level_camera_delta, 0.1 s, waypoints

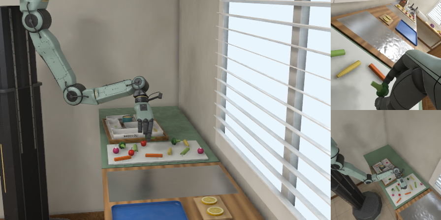R -84 658 2052, 0 100 0, 15 0 -99, 20, tips 20 27 149, 20 80 150, 8 53 80, -14 50 71. Base. Camera 743, 0 25 97, 100 0 0

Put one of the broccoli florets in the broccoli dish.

R486483527500474500486t500506499i500495499m500500500r500500500 B500500500
